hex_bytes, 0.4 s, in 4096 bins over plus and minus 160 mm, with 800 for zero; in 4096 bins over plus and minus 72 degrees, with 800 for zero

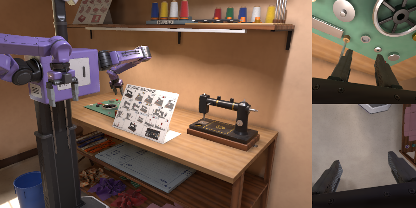R -371 294 1019, 0 100 0, 63 0 78, 94. L -289 516 2010, 15 89 43, -95 0 32, 46. Base. Camera 1445, 0 29 96, 100 -1 0

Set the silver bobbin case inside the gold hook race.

8008008008008008000007D4815B1B8057FC7FE816800800800
